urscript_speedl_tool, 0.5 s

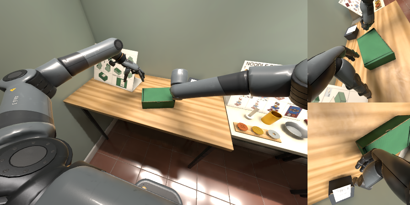R 189 438 504, 69 45 57, -62 77 14, 26, tips 17 26 123, 25 68 124, 6 68 124, -13 40 67. L -131 394 575, -6 100 0, -97 -5 -22, 96, tips 17 12 122, 29 -106 123, 6 -107 125, -13 -40 67. Head 18 47. Camera 1353, 0 73 68, 100 0 0

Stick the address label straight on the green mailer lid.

speedl(in_tool([0.022, -0.020, 0.069, 0.20, -0.42, -0.55]), a=5) # right
rq_move(185) # right
set_thumb([0.000, 0.000, 0.000]) # right
set_index([0.000, 0.000, 0.000]) # right
set_middle([0.000, 0.000, 0.000]) # right
set_ring([0.000, 0.000, 0.000]) # right
speedl(in_tool([0.000, 0.000, 0.000, 0.00, 0.00, 0.00]), a=5) # left
rq_move(0) # left
set_thumb([0.000, 0.000, 0.000]) # left
set_index([0.000, 0.000, 0.000]) # left
set_middle([0.000, 0.000, 0.000]) # left
set_ring([0.000, 0.000, 0.000]) # left
set_head([0.00, 0.00])
